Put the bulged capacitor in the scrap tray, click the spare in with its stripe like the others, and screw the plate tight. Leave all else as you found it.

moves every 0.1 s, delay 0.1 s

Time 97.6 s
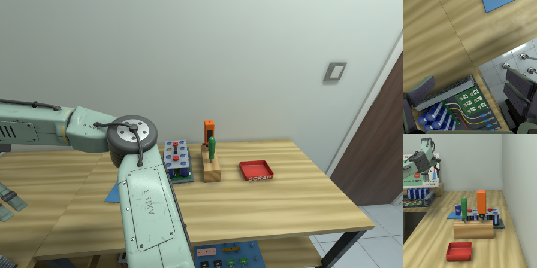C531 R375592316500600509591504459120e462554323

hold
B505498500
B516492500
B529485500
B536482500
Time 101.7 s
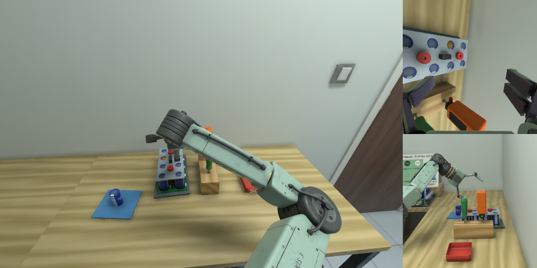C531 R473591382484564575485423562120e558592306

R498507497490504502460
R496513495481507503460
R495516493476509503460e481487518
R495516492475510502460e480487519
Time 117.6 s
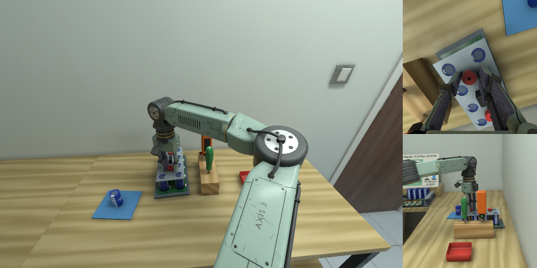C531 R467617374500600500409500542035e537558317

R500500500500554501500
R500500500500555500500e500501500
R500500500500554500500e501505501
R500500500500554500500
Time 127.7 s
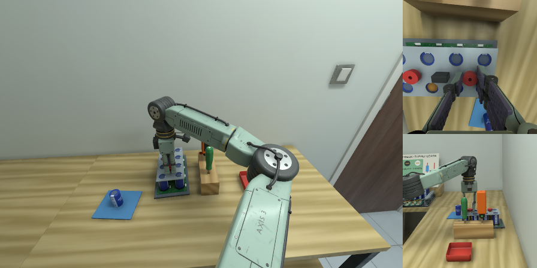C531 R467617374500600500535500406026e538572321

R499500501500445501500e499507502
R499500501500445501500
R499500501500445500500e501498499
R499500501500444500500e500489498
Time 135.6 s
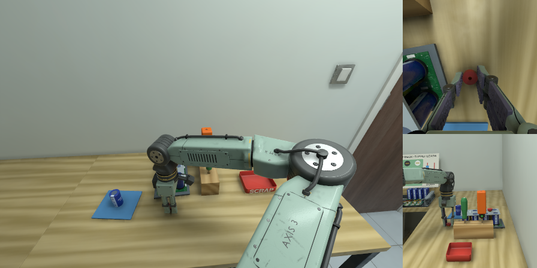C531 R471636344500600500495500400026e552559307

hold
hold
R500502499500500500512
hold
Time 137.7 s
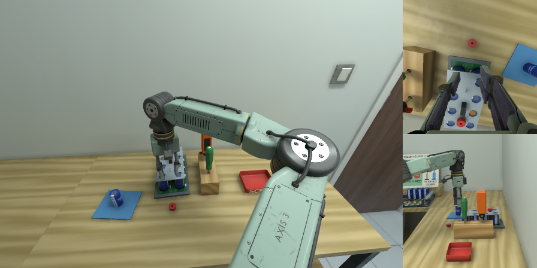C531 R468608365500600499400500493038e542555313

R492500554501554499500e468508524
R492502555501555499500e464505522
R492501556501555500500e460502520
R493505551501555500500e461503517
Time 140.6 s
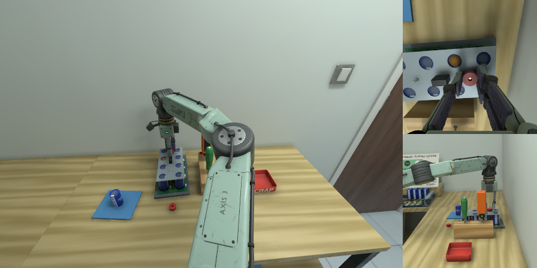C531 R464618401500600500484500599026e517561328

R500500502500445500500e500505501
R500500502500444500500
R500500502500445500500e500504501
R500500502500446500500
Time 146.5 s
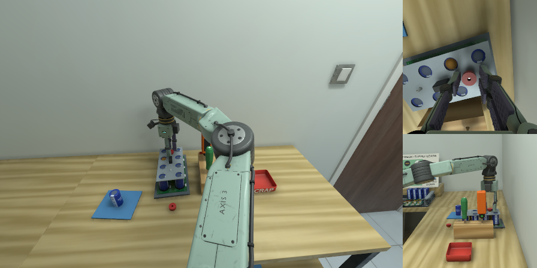C531 R464617401500600500526500596035e517561328

R500500500500515500500
hold
hold
hold
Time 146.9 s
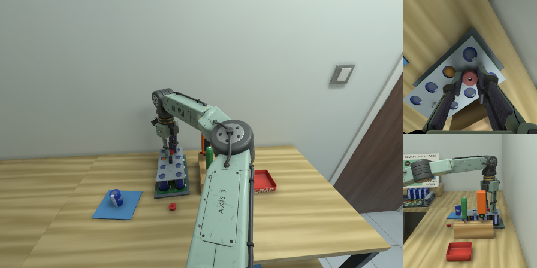C531 R464617401500600500555500584027e516559327

hold
R500500501500477500500
R500500501500454500500e501505501
R500500501500445500500
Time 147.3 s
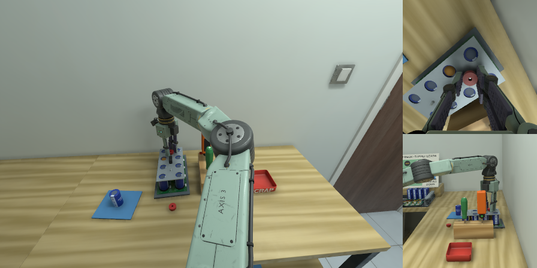C531 R464617401500600500544500590026e516560328

R501500502500445500500e502507501
R501500502500445500500
R500500502500445500500e501504500
R500500502500444501500
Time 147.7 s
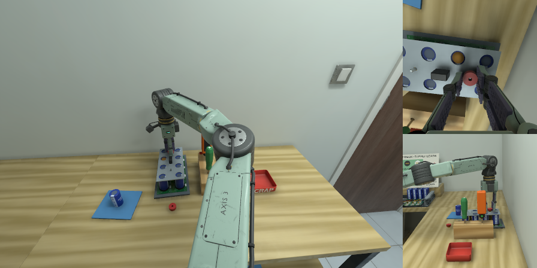C531 R464617401500600500465500594026e517563328

R500500502500444500500
R500500502500444500500e500505501
R500500502500444500500
R500500502500445500500e499503501
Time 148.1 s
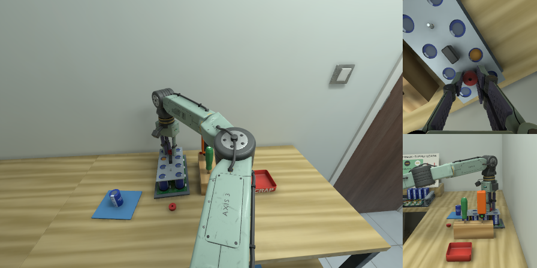C531 R464617401500600500407500538026e517565329

R499500502500445500500
R499500502500444500500
R499500502500444501500e500504501
R499500501500443501500
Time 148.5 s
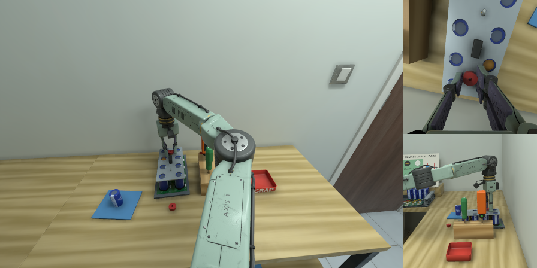C531 R464617401500600500409500459026e517567329

R499500501500444501500
R499500501500445501500e500502500
R499500501500445501500
R499500501500444500500
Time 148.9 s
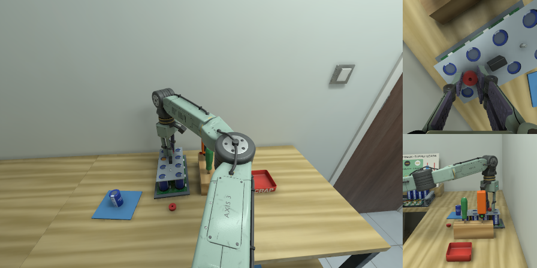C531 R464617401500600500467500406026e518568330

R499500501500444501500e500504501
R499500501500444501500
R500500501500444500500e500501500
R500500500500446500500
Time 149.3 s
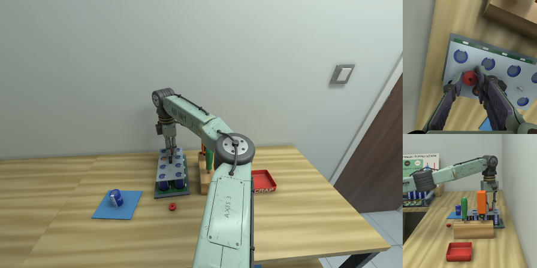C531 R464617401500600500548500412026e518570330

R500500500500444500500
R500500500500445500500e501503500
R500500501500446500500
R500500501500446500500e500502500
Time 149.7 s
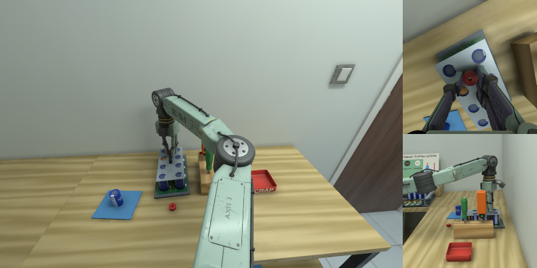C531 R464617401500600500597500476026e518571330

R500500501500450500510
R500500501500466500509
R500500501500486500500
hold
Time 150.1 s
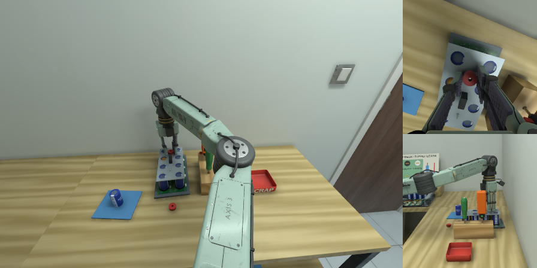C531 R464617401500600500590500543029e518572330

hold
hold
hold
R500500500500523500500e500495499
R500500500500545500500
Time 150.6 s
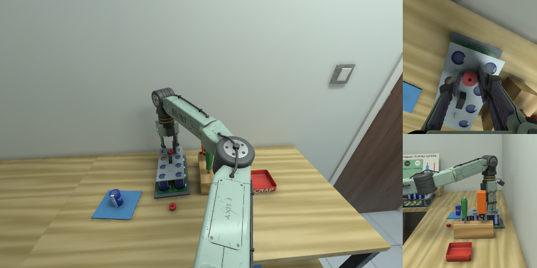C531 R464617401500600500591500541035e518572330

R501500500500553500500
R500500500500555501500e502498499
R500500500500554500500
R500499500500556500500e500496499
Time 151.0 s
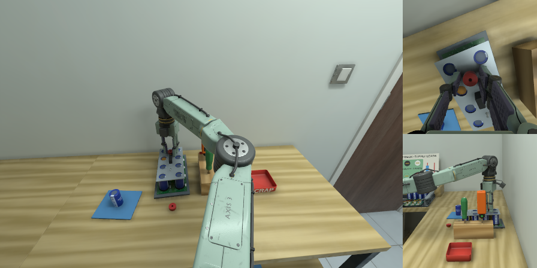C531 R464617401500600500589500455035e518571330

R500500500500555500500
R500500500500554500500e500495499
R500500500500554500500
R500500500500555500500
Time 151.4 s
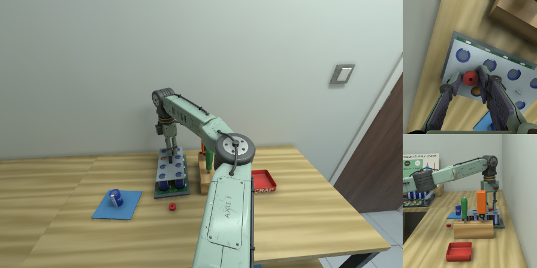C531 R464617401500600500537500407035e518570330

R500500500500553500500e500497499
R500500500500554500500
R500499500500556500500e500495499
R500500500500555500500
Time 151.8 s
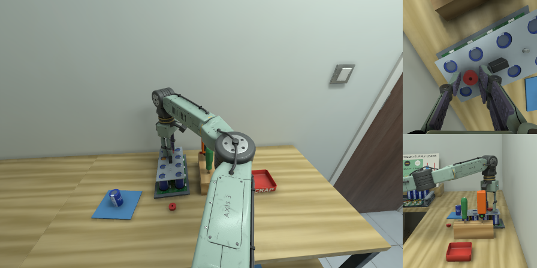C531 R464617401500600500458500409035e518569330

R500500500500555500500e500495499
R500501500500554500500
R500500500500555500500e499495499
R500500500500555500500
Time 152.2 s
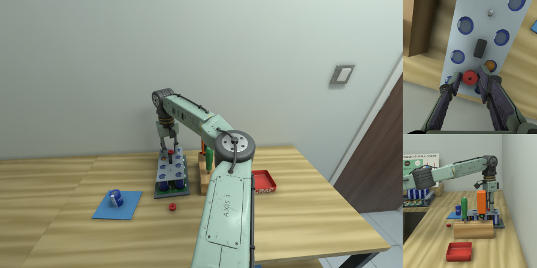C531 R464617401500600500402500480035e517567329

R500499500500554500500e500494498
R500500500500554500500
R500500500500553500500e500495498
R500501500500554500500
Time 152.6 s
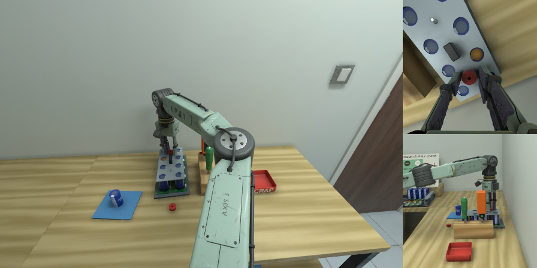C531 R464617401500600500413500549035e517565329

R500499500500554500500e499494498
R500499500500554500500
R500500500500555500500e499494498
R500500500500555500500
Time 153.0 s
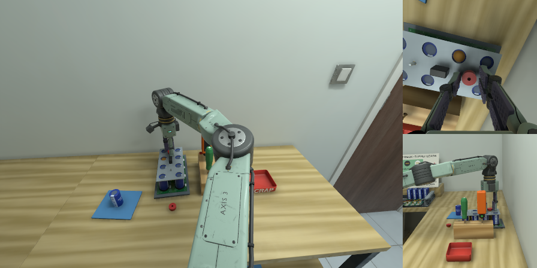C531 R464617401500600500485500599035e516562328

R500500500501555500500e500493498
R500500500501551500482
R501500500500533500500
R500500500500515501500
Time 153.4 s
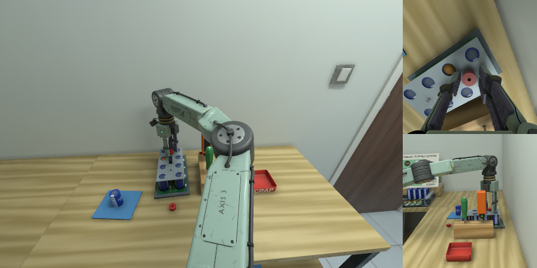C531 R464617401500600500549500587033e516560328

hold
R500500501500500500500
hold
hold
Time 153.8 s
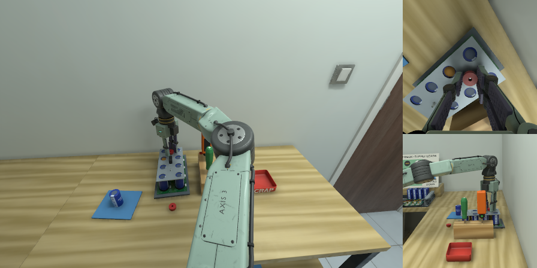C531 R464617401500600500555500584026e517560328

hold
hold
R501500501500477500500e499499500
R501500501501454500500
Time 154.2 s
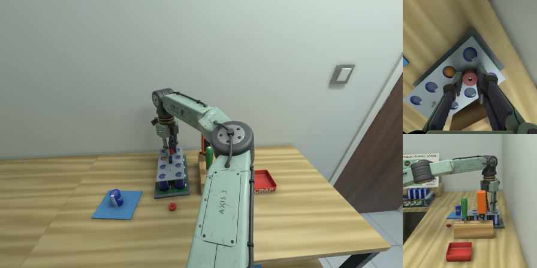C531 R464617401500600500552500586026e516560328

R500500501501445500500
R500500502500444500500e501506501
R500500502500445500500
R500500502500444500500e500505501
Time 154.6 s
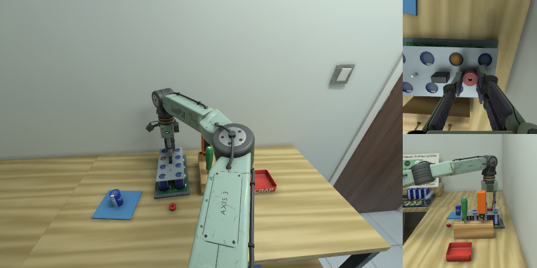C531 R464617401500600500475500597026e517562328

R500500502500444500500
R500500502500445500500e500505501
R500500502500444500500
R500500502500445500500e500504501
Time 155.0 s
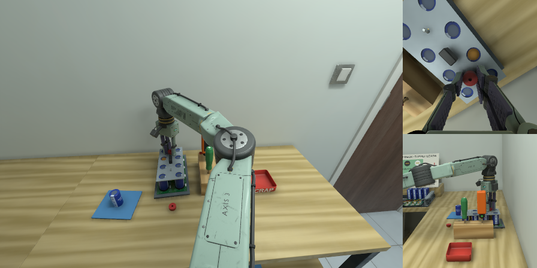C531 R464617401500600500412500547026e517564329

R500500502500445500500
R499500502500444500500
R499500502500444500500e499504501
R499500502500445501500
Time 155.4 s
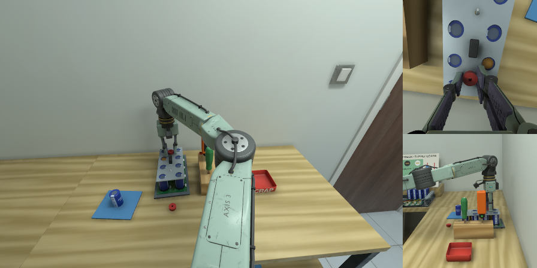C531 R464617401500600500405500468026e518567329

R499500502500444501500e500503500
R499500501500443500500
R499500501500444500500
R499500501500445501500e500503501
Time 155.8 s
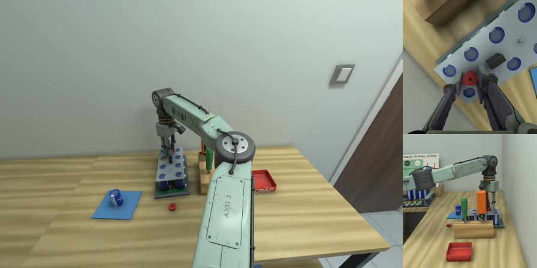C531 R464617401501600500468500405026e518569330

R499500501500444501500
R499500501500445500500e500503500
R499500501500445500500
R499500501500445500500e500502500
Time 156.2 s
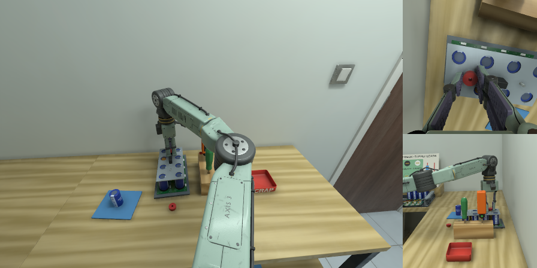C531 R464617401500600500539500408026e518570330

R500500500500445500500
R500500500500445500500e500502501
R500500500500444500500
R500500500500445500500e499501501
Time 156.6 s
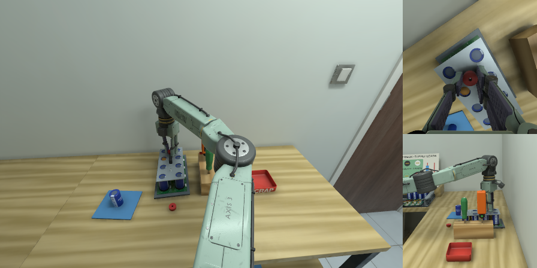C531 R464617401500600500594500466026e518571330

R500500501500446500500
R500500501500449500510
R500500501500467500500
R500500500500487500500e500498500
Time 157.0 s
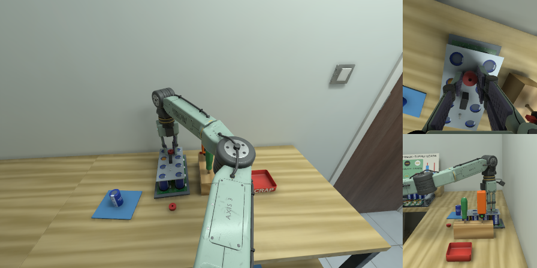C531 R464617401500600500592500540029e518573330

R500500500500497500500
hold
R500500500
hold
hold
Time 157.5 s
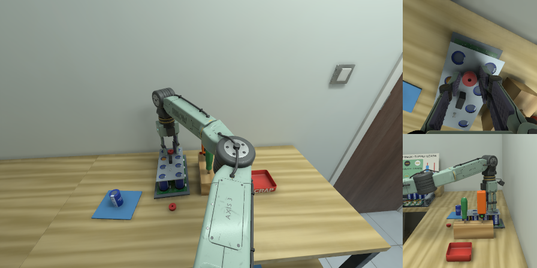C531 R464617401500600500589500546036e518572330

hold
R500500500500522500500
R500500500500545500500e499497500
R500500500500554500500
R500500500500555500500e499496500
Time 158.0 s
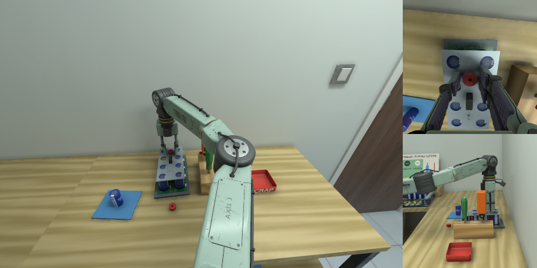C531 R464617401500600500600500494036e518571330

R500500500500555500500
R500500500500554500500
R500500500500555500500e499496500
R500500500500554500500
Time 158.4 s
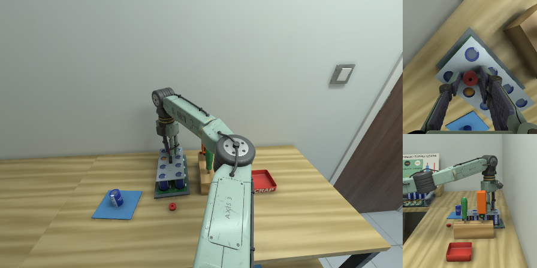C531 R464617401500600500564500423036e518570330

R500499500500555500500e500496499
R500500500500555500500
R500500500500554500500e500496499
R500500500500555500500
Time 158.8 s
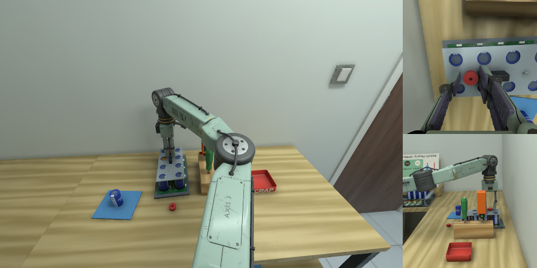C531 R464617401500600500488500401036e518569330

R501500500500555500500e500495499
R500500500500554500500
R500500500500554500500e500496499
R500500500500555500500
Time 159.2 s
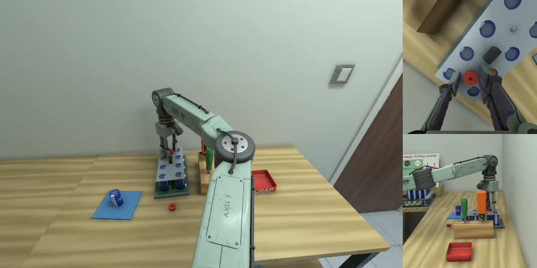C531 R464617401500600500426500433036e517568329

R500500500500555500500e499495499
R500500500500554500500
R500500500500554500500e500495498
R500500500500554500500
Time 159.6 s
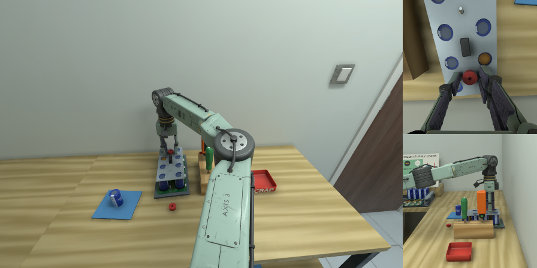C531 R464617401500600500402500519036e517565329

R500500500500555500500e500494498
R500500500500554500500
R500499500501554500500
R500500500501554500500e500495499
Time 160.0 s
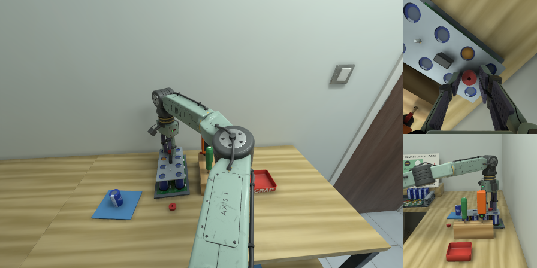C531 R464617401500600500448500585036e517564328

R500500500500554500500
R500500500500554501500e498492499
R500500500500554500500
R500499500500552500481
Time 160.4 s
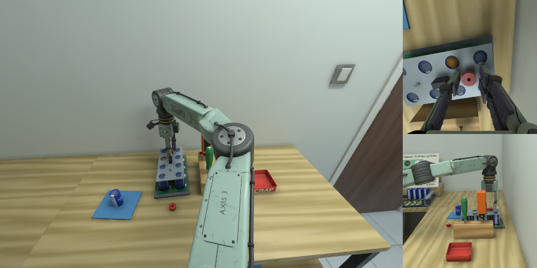C531 R464617401500600500516500599036e517562328

R500500500500532500500
R500500500500514500500e499496499
hold
R501500501
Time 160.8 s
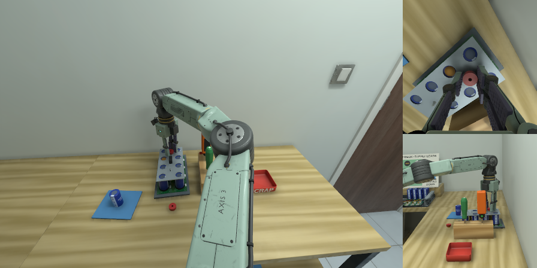C531 R464617401500600500554500584027e516560328

hold
hold
R501500501500477500500
R501500501500454500500e502505501
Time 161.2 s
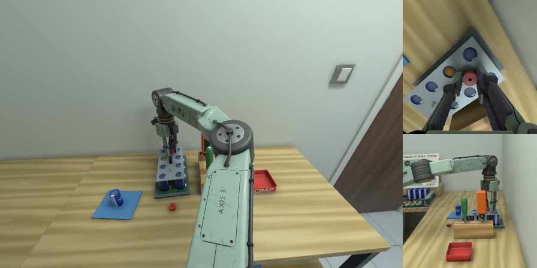C531 R464617401500600500551500586026e516560328

R501500501501445500500
R501500501500444500500
R501500502500444500500e501506501
R501500502500445500500
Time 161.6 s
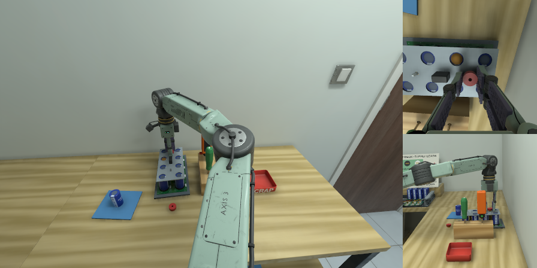C531 R464617401500600500465500594026e517563328

R501500502500444500500e500505501
R500500502500444501500
R500500502500445500500e500505501
R500500502501444500500
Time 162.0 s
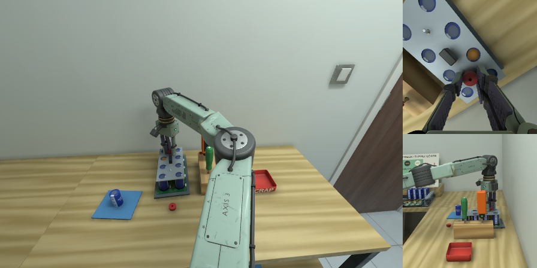C531 R464617400500600499412500548026e517565329

R500500502501443500500e501504501
R500500502500444500500
R499500502500444500500e498502501
R499500502501444501500
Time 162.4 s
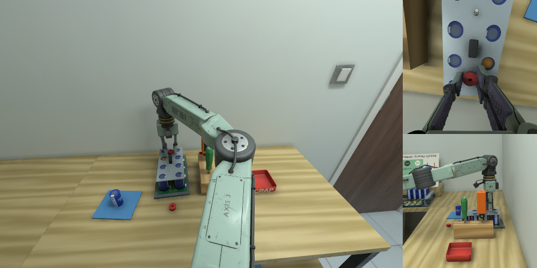C531 R464617401500600499405500468026e518567329

R499500502501445501500
R499500502500444500500e499505501
R499500501500443500500
R499500501500445501500e500501500
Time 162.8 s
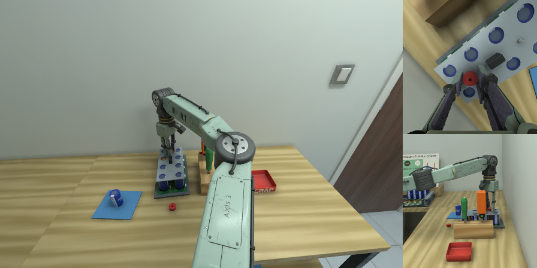C531 R464617401501600500468500405026e518569330

R499500501500444501500
R499500501500444501500
R499500501500445500500e499502501
R499500500500445500500
